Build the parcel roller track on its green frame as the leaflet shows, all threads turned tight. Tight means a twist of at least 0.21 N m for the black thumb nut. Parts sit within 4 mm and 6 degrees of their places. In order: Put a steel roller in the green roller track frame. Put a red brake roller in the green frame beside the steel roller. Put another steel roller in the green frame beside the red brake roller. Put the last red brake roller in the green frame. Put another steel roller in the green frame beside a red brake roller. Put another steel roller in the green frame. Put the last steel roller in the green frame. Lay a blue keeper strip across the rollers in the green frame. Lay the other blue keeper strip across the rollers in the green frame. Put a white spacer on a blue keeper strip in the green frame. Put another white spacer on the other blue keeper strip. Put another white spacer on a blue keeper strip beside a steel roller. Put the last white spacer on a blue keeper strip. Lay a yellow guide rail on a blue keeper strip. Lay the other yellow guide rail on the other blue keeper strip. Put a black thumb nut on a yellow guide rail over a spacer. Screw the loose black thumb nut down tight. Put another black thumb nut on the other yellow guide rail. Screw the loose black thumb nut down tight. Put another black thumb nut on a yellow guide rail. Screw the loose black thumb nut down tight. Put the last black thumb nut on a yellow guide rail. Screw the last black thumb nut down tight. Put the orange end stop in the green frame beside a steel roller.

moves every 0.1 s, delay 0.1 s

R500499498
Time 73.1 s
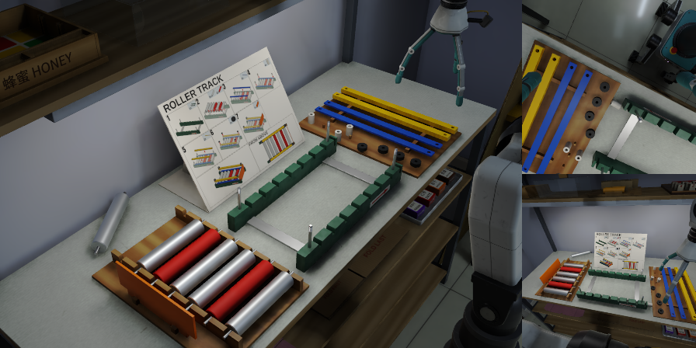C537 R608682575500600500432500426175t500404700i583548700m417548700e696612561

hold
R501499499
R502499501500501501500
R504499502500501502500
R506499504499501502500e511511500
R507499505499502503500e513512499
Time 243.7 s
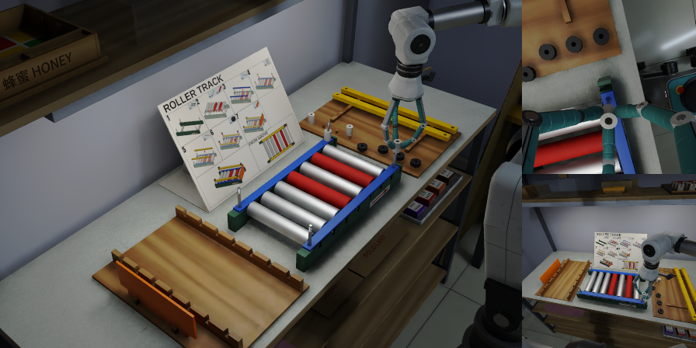C537 R584717561500600500508500400015t500486699i512506699m488506699e669637584

R500503499
R500511499500500501500
R500520499
R500526498499500501500e504520505
R500527498499500501500e503521505
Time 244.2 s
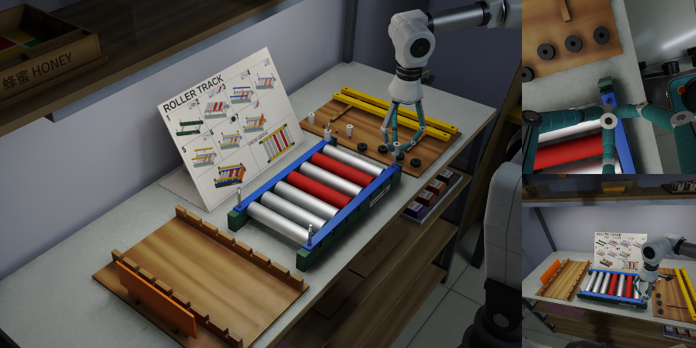C537 R584720561499600500508500400015t500486699i512506699m488506699e669638585

R500525499e505517504
R500519499
R500510499500500501500
hold
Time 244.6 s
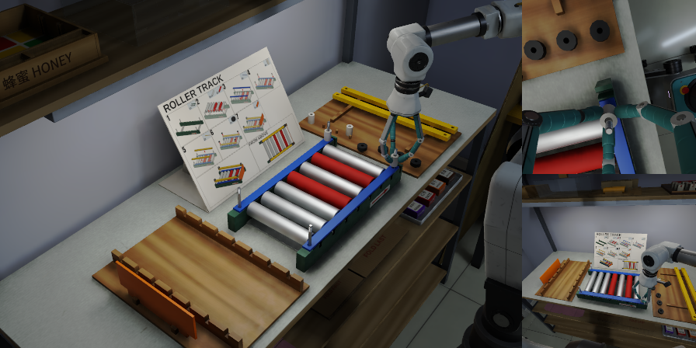C537 R584729561499600499508499400015t500486699i512506699m488506699e669643586

hold
hold
R500499498t500504499i496497499m504497498
Rt500501500i500500501m500500501
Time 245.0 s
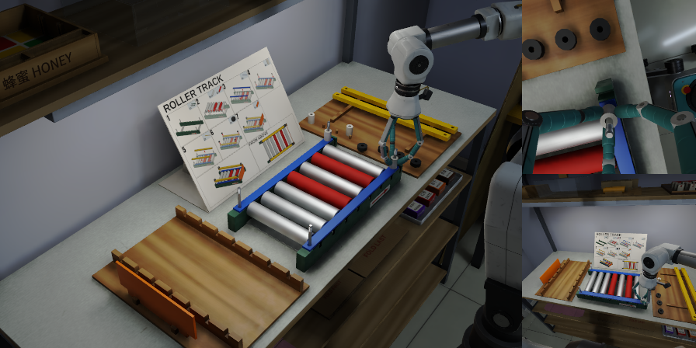C537 R584730561498600499508499400015t500486699i512506699m488506699e670644586

Rt500499500i501500500m499500500
Rt500498500i501500500m499501500
Rt500498499i502501499m498501499
Rt500497500m497501500
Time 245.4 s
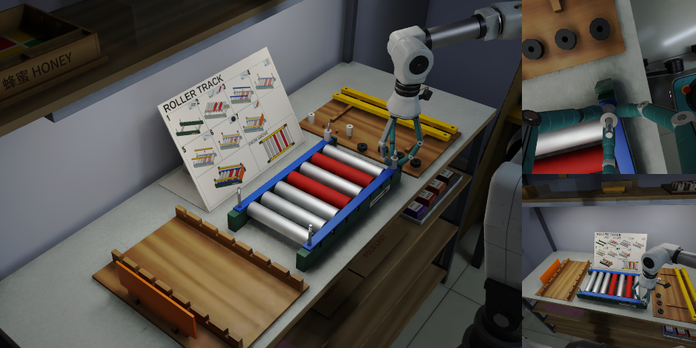C537 R584730561498600499508499400018t500484699i514507699m487507700e670644586

Rt500492500i507505500m492505500
Rt500492501
Rm495503500
Ri502501500
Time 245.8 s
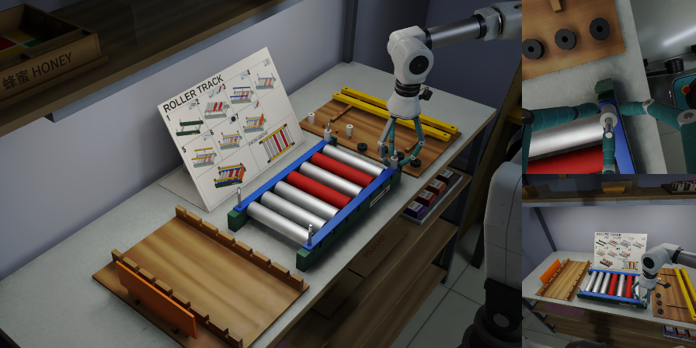C537 R584730561498600499508499400034t500477699i520511699m480512700e670644586

R500494499
R500485499
R500476499
R499469500
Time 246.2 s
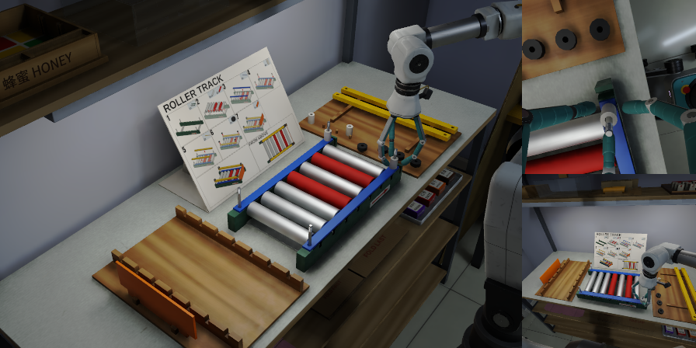C537 R584729561498600499508499400037t500475700i522512699m478512700e670643586

R498471506
R494479514
R490490525
R486500536e494498500
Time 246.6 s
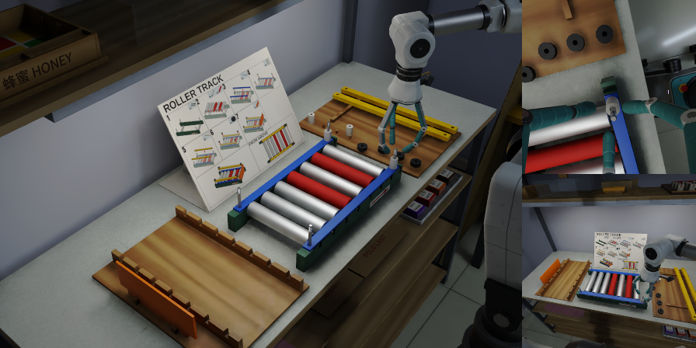C537 R583720563498600499508499400037t500475700i522512699m478512700e671641585

R482507547501500499500e489500502
R478511557
R476513562
R475513565
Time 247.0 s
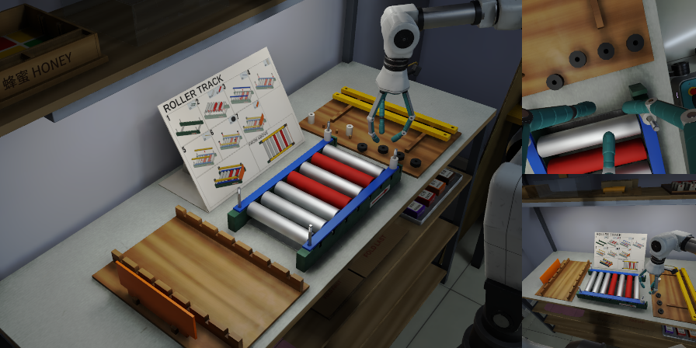C537 R578722577499600499508499400037t500475700i522512699m478512700e667641586

R475513565501500500500
R475512564e469504504
R477512559
R480510552502501500500
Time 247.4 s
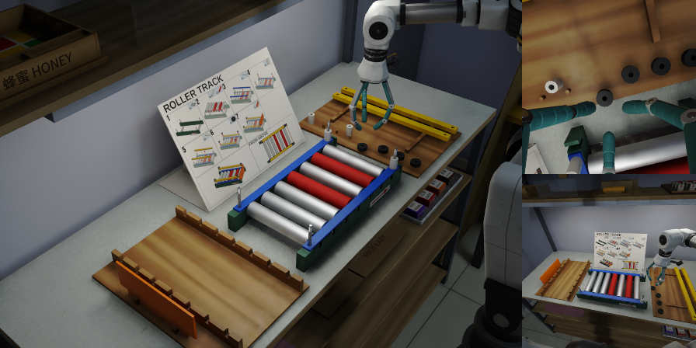C537 R570726600499600498508498400037t500475700i522512699m478512700e658643588

R484508541
R488507531502500500500
R492509520
R496512511
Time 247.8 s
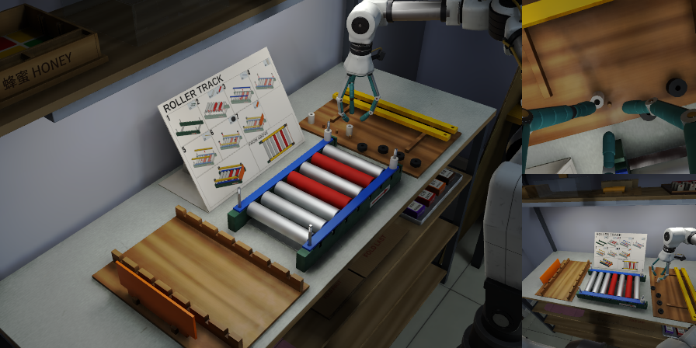C537 R564730616500600499508499400037t500475700i522512699m478512700e649644588

R498511503
R499507500
hold
hold
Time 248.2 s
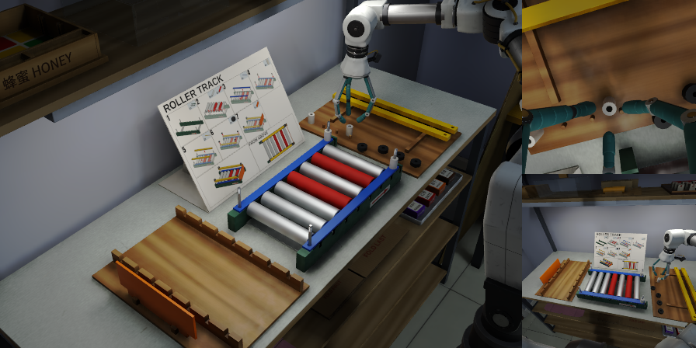C537 R563734619500600500508500400037t500475700i522512699m478512700e646646589

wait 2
R501498498
R501503498
R501512498
R501520498
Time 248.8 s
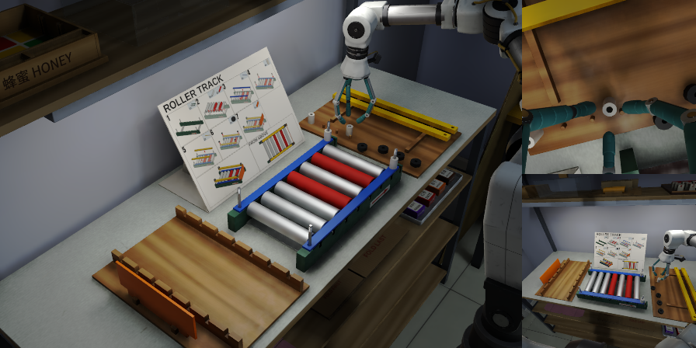C537 R563735619500600500508500400037t500475700i522512699m478512700e646646589

R501523498
R501518499500500500500
hold
R500503499
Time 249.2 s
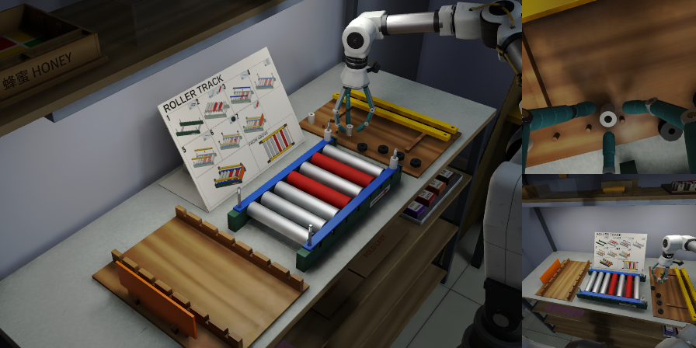C537 R563742619500600500508500400037t500475700i522512699m478512700e646649589

hold
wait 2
Rt500503500i498499500m503499500
Rt500508500i493496500m508496500
Rt500512500i490494500m511494500
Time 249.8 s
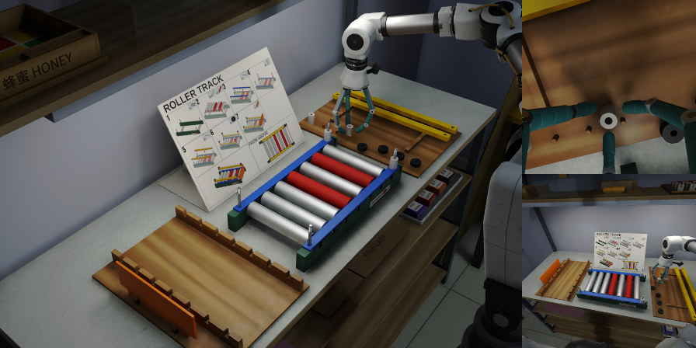C537 R563743619500600500508500400036t500476700i522512699m479512700e646650589

Rt500511500i490494500m510494500
Rt500503499i496498499m504497499
Rt500506497i492496496m508495496
R500497498t500508497i490495496m510494495
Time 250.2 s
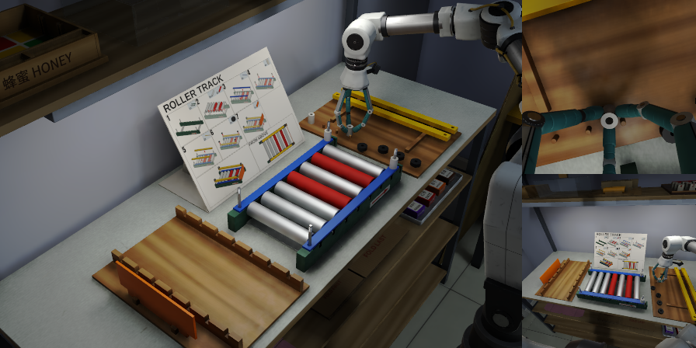C537 R563743619500600500508500400016t500486700i513508700m488507700e646650589

R500488498i491495497
R500475498t500507498i492495497
R500457499e502484498
R500443498e501479496
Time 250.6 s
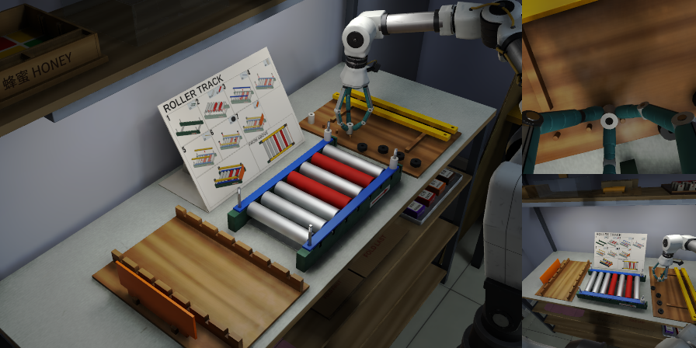C537 R563740619500600500508500400015t500487699i513507699m489507699e646649589

R496436493e497476495
R490437485e494476494
R480447473
R470459462
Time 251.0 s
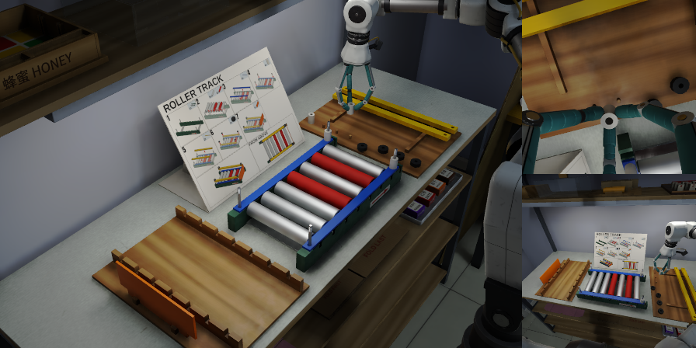C537 R562721618500600500508500400015t500487699i513507699m489507699e646641588

R462475451
R456487445
R453496441
R451498438e454491488
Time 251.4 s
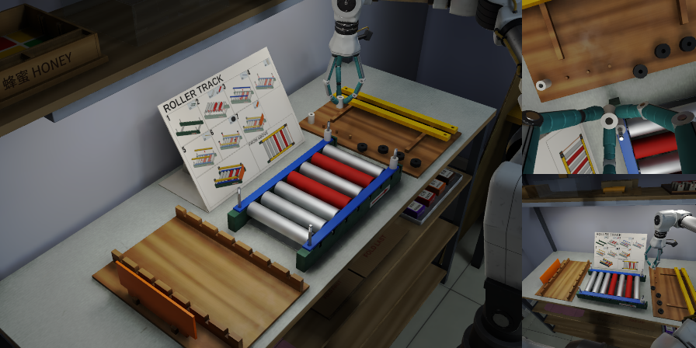C537 R550710604500600500508500400015t500487699i513507699m489507699e638635585

R450499437
R450499436
R449499436
R449499437
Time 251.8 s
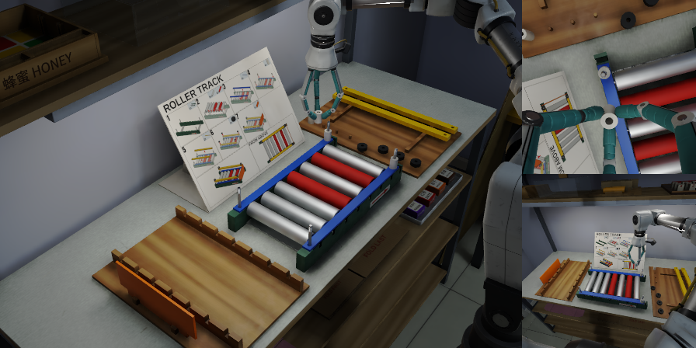C537 R533710583500600500508500400015t500487699i513507699m489507699e622632581

R450499437
R450499436i492494497m508493497
R450499436e447499466
R450499436e447502463
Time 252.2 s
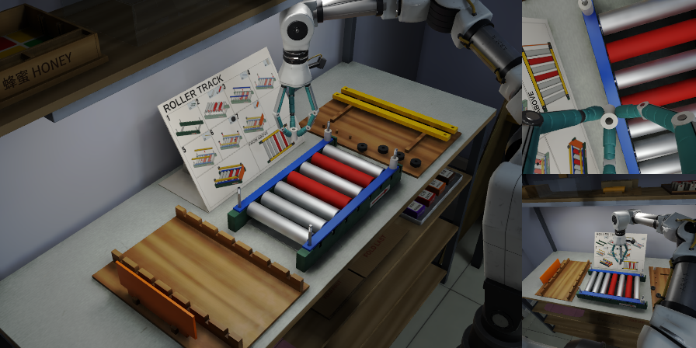C537 R516710563500600500508500400015t500487699i513507699m489507699e604631573

R450499437e446504458
R450499437
R454500440
R459501444
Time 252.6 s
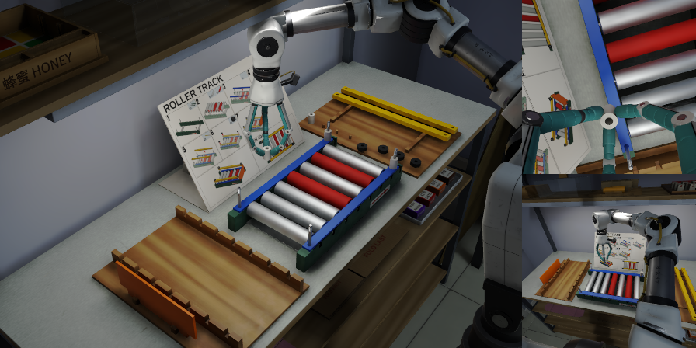C537 R498711542501600500508500400015t500487699i513507699m488507699e585632559

R469502453
R476502463
R485504475
R492507483
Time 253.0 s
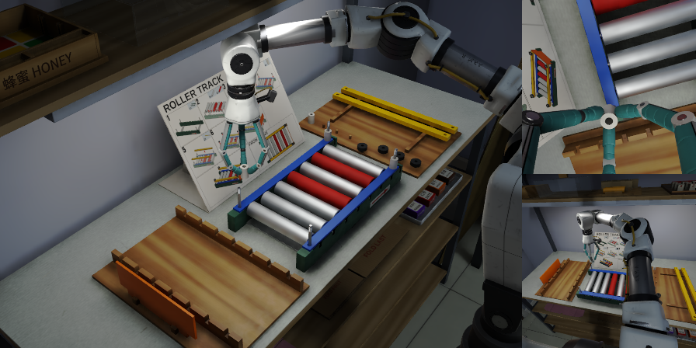C537 R486711526500600500508500400015t500487699i513507699m488507699e573635546

R497506491
hold
hold
hold
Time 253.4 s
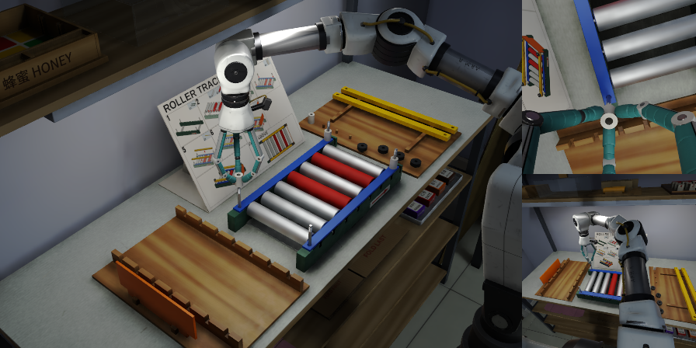C537 R483713522500600500508500400015t500487699i513507699m488507699e571636543

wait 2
R501503499
R501507499
R501511499
R500510499
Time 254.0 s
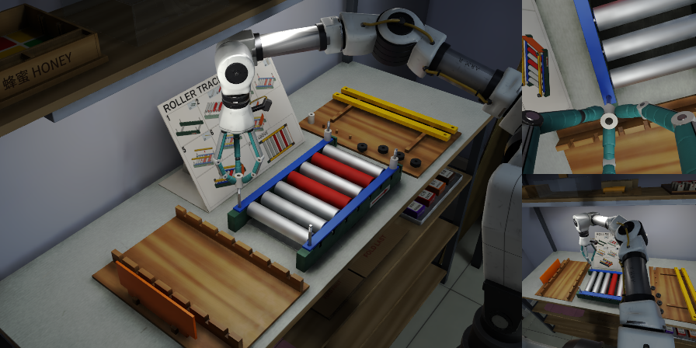C537 R483714522500600500508500400015t500487699i513507699m488507699e571637543

R500507499
hold
hold
hold
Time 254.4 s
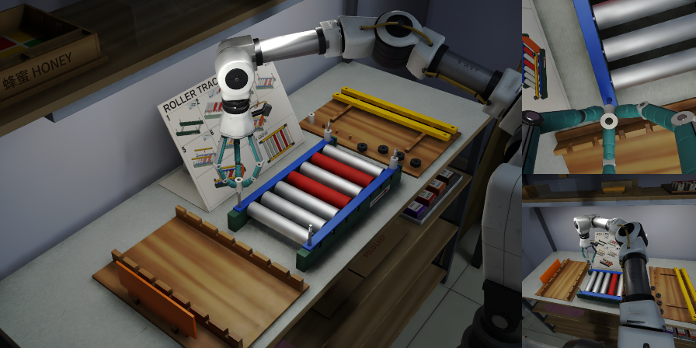C537 R483717522500600500508500400015t500487699i513507699m488507699e571638544

hold
R501508498
R501516498500500501500
R501525498
R500527499
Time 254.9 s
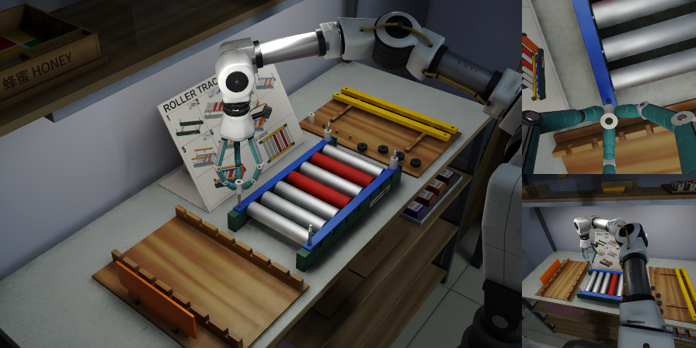C537 R483720522500600500508500400015t500487699i513507699m488507699e570639544

R500526498
R500522498
R500514498
hold
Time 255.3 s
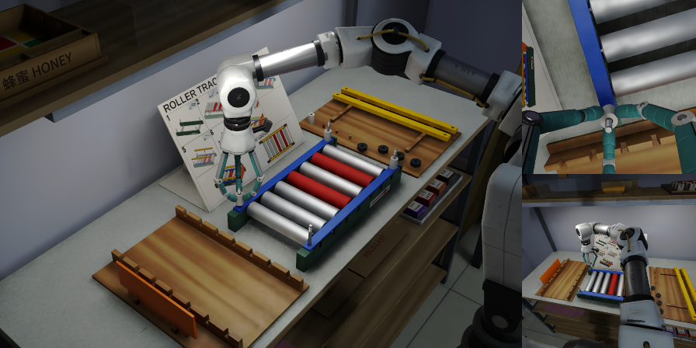C537 R483729522499600500508500400015t500487699i513507699m488507699e570643545

hold
hold
hold
Rt500503499i496498499m504497499
Rt500499500i500500501m500500501
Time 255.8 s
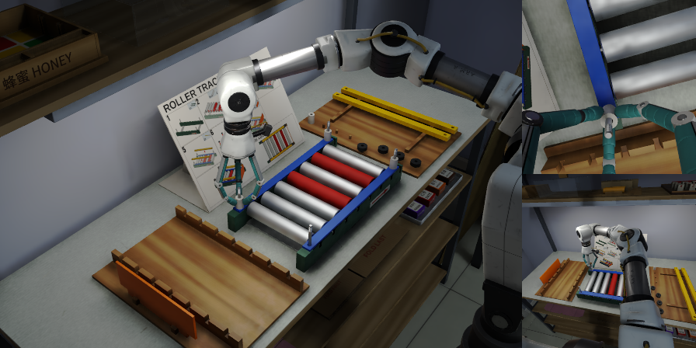C537 R483731522499600500508500400015t500486699i513507699m488507699e570644545

Ri501500500m499500500
Rt500499500i501501500m499501500
Rt500498500i502501499m498501499
Rt500497500i503501500m498501500
Rt500492500i507504500m492504500
Rt500492500m493504500
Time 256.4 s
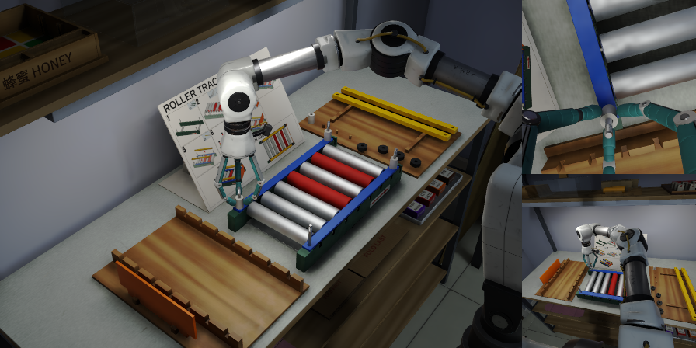C537 R483731522499600500508500400021t500483699i516508699m486508699e570644545

hold
Rm498501500
R501494498t500499500i501501500m499501500
R501484498
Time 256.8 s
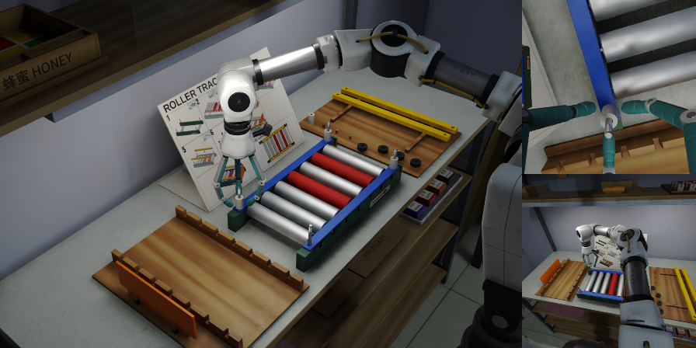C537 R483731522499600500508500400037t500475699i521512699m479512700e570644545

R501474500
R501468502
R503471509
R506480518
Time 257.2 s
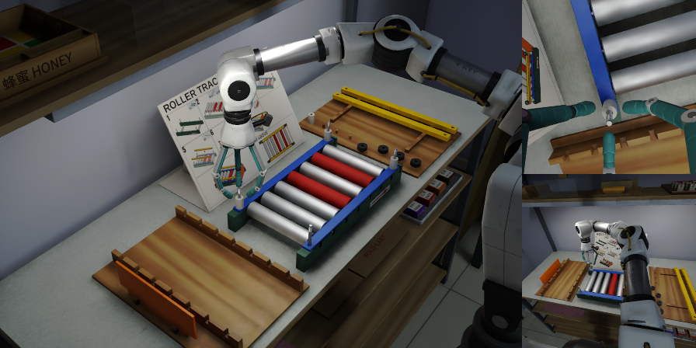C537 R483723522499600500508500400038t500474699i522513699m478513700e571641545

R510491531
R513499544
R518505556
R522507564
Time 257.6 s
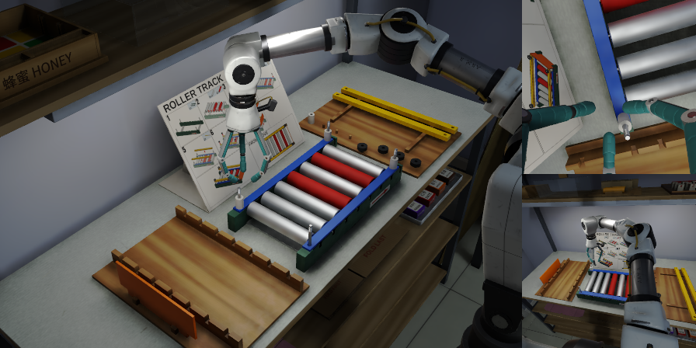C537 R487720534499600500508500400038t500474699i522513699m478513700e575639550

R526507568e527504533
R530507569501500500500
R532506568502500500500
R534505567503500499500
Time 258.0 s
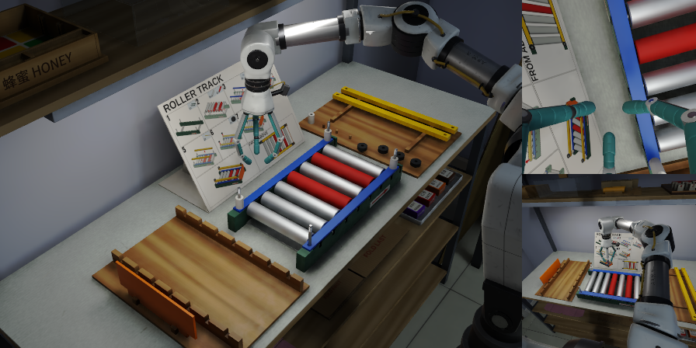C537 R496723557499600500508500400038t500474699i522513699m478513700e584640562

R535505566503500499500
R536505566503500499500
R536505567503500499500
R536505567503500499500
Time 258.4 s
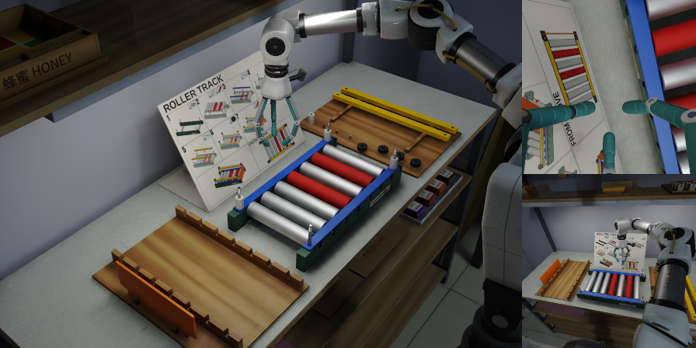C537 R508725580499600503508503400038t500474699i522513699m478513700e596641571

R535505567
R535505566503500499500e523509515
R536505566e519508513
R536505566503500499500
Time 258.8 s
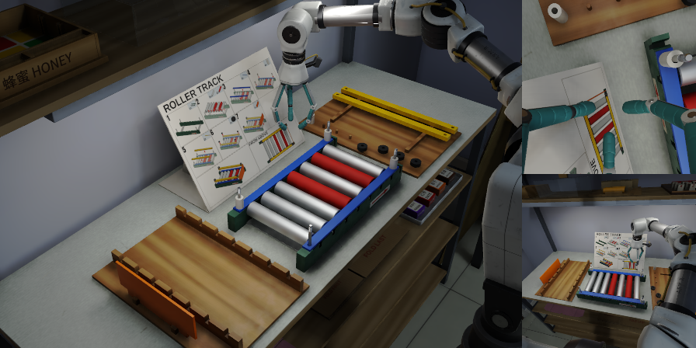C537 R520727603500600505508505400038t500474699i522513699m478513700e606643578

R534505563503501499500
R531504557503500499500
R526505549
R520507541502500500500
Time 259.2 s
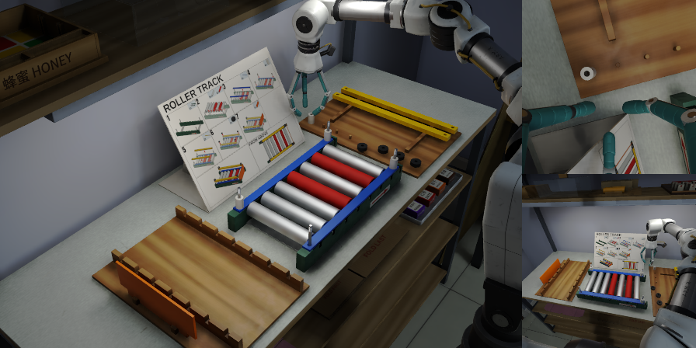C537 R531729624501600508508507401038t500474699i522513699m478513700e612646581

R513511532502500500500
R505515522
R501513512
R499508505
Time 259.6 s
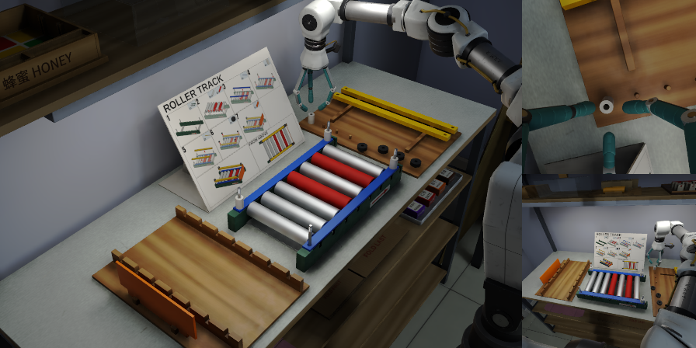C537 R536733635501600509508509401038t500474699i522513699m478513700e612650582

hold
hold
hold
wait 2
R501498497
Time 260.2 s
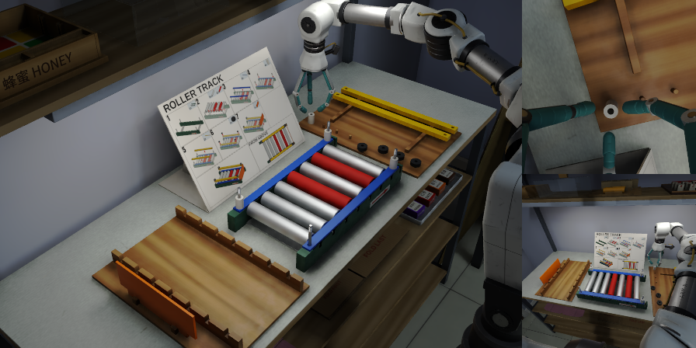C537 R535735637502600509508509401038t500474699i522513699m478513700e610652582

hold
hold
R501498498
R501498498
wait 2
R501508498
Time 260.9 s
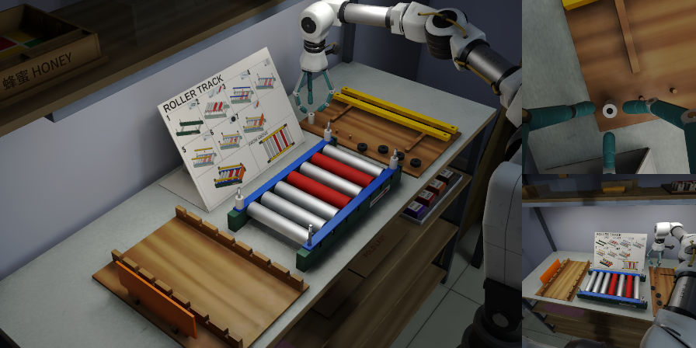C537 R535735636501600509508509401038t500474699i522513699m478513700e611652582

R501517499500500499500
R501523499
R500521499
R501513498
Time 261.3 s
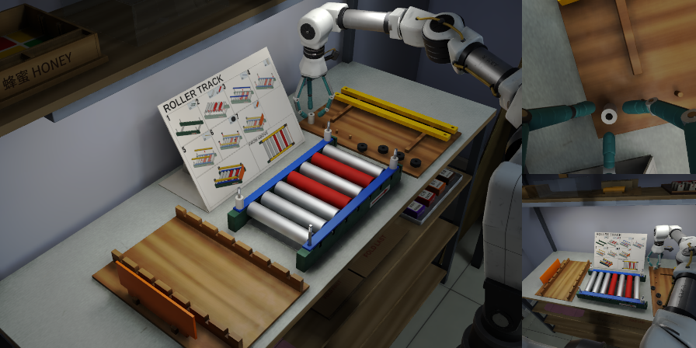C537 R536740637502600509508509401038t500474699i522513699m478513700e610655582

R501506497
hold
hold
hold
hold
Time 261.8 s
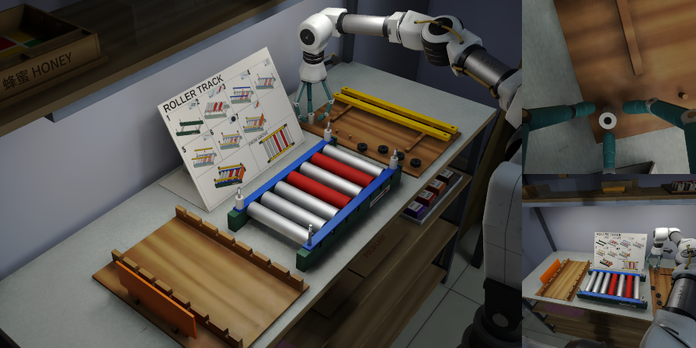C537 R536743636502600509508509401038t500474699i522513699m478513700e609656582

Rt500505500i496498500m505497500
Rt500511500i491495500m510494500
Rt500511500i490494500m510494500
Rt500510500i491495500m505497500
Rt500503499i496498499m505497498
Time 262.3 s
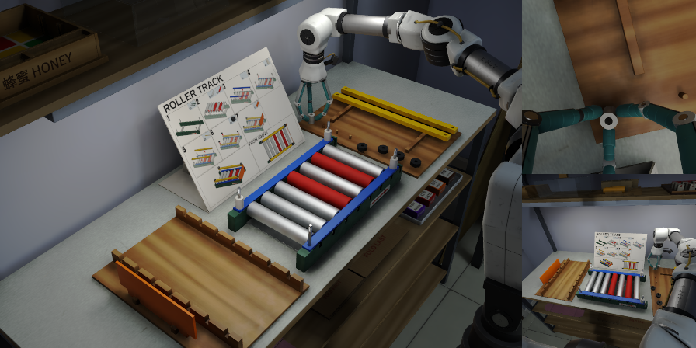C537 R536743636502600509508509401017t500485700i513507699m487508700e609656582

Rt500505497i493496497m509494496
R501493498t500505497
R501482498t500508498i491495497m510494497
R501467496
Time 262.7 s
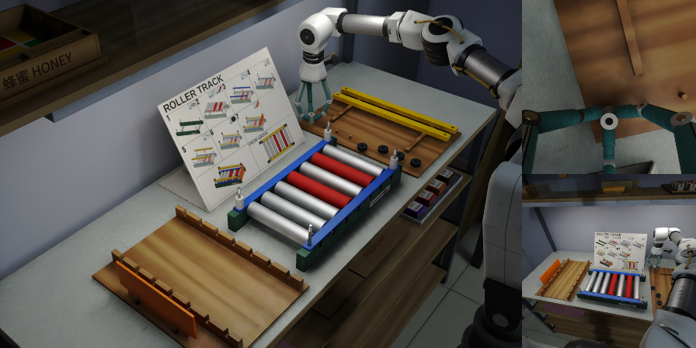C537 R536743636502600509508509401015t500486698i512507699m488507699e610656582

R500452492
R499446480m511494496
R498448466i490494496
R498460450m511493496
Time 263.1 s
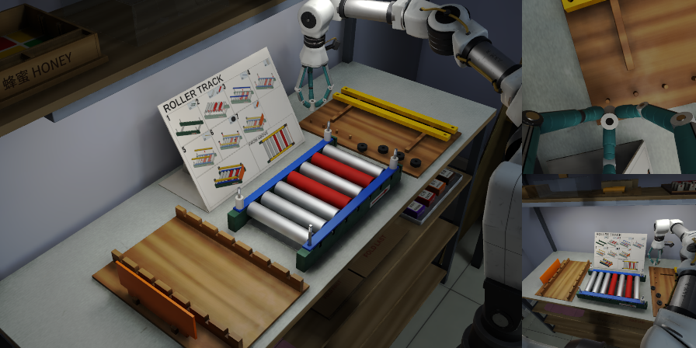C537 R535728633502600509508509401015t500487699i512507699m488507699e612649582

R497474439e517473500
R496485430t500508498
R495491424
R496494420
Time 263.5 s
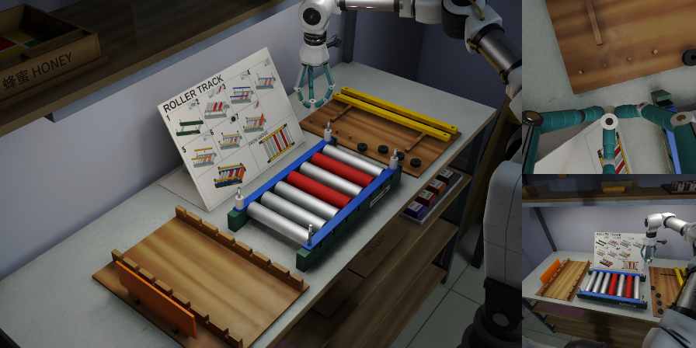C537 R534719613502599510508510401014t500487699i512507699m488507700e618639582

R496494418
R496494418e496485493
R495493418e490484490
R495494418
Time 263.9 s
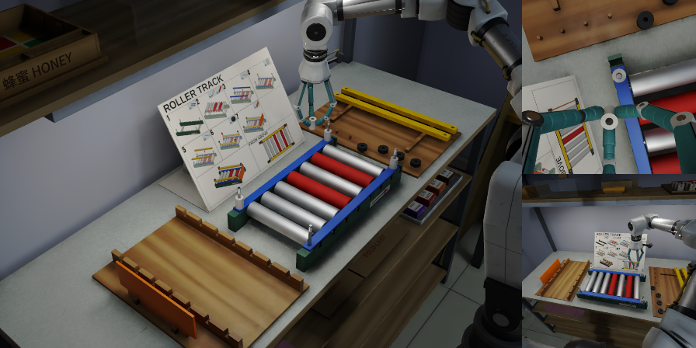C537 R532718586502599510508510401014t500487699i512507699m488507700e619633580

R495494418
R495494419
R496494419
R496494419
